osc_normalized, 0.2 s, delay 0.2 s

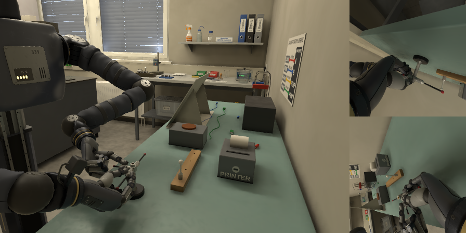R 532 -45 930, -15 99 0, 70 11 -71, 4, tips 14 36 124, 24 54 125, 6 57 124, -10 43 56, -22 42 51. L 492 -17 930, 98 22 2, -18 74 65, 4, tips 15 -38 124, 24 -57 125, 6 -56 125, -10 -40 61, -21 -40 55. Camera 853 -439 1244, -41 86 -29, 90 44 2

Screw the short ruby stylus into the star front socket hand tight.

[0.000, 0.000, 0.000, 0.000, 0.000, 0.000, 1.00, 0.000, 0.000, 0.000, 0.000, 0.000, 0.000, 0.000, 0.000, 0.000, 0.000, 0.000, 0.000, 0.000, 0.000, 0.000, 0.001, -0.001, 0.006, 0.543, 0.121, -0.003, 1.00, 0.000, 0.000, 0.000, 0.000, 0.000, 0.000, 0.000, 0.000, 0.000, 0.000, 0.000, 0.000, 0.000, 0.000, 0.000]
